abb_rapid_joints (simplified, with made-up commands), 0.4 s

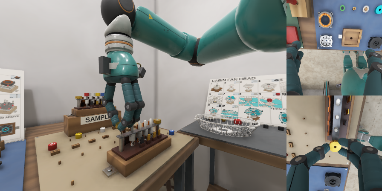R joints 100 80 -56 136 -78 95 74, 365 -203 98, 2 -3 -100, -99 -13 -2, 15, tips 0 -17 145, 12 16 146, -12 15 147. L joints 142 90 -84 108 -60 106 -39, 424 285 272, 0 0 -100, 0 -100 0, 126, tips 0 75 145, 12 -74 147, -12 -74 147. Torso joints 391. Base. Head -46 1. Camera 160 -65 161, 70 -72 -2, -72 -70 0
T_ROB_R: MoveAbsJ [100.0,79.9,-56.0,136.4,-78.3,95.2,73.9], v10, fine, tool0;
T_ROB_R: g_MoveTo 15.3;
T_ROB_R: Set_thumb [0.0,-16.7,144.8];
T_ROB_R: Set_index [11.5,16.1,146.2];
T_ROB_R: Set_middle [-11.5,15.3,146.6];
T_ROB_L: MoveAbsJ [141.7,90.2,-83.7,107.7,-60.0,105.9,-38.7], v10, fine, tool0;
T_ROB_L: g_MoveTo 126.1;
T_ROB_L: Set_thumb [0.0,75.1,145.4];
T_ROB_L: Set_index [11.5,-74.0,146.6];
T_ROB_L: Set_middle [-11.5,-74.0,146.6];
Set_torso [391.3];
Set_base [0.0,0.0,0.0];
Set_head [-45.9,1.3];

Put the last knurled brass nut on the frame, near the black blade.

T_ROB_R: MoveAbsJ [99.4,79.5,-56.6,136.6,-79.5,95.0,74.2], v20, fine, tool0;
T_ROB_R: g_MoveTo 0.2;
T_ROB_R: Set_thumb [0.0,-8.4,141.7];
T_ROB_R: Set_index [11.5,9.3,144.1];
T_ROB_R: Set_middle [-11.5,7.6,144.1];
Set_base [0.1,0.1,0.0];
Set_head [-45.8,1.4];
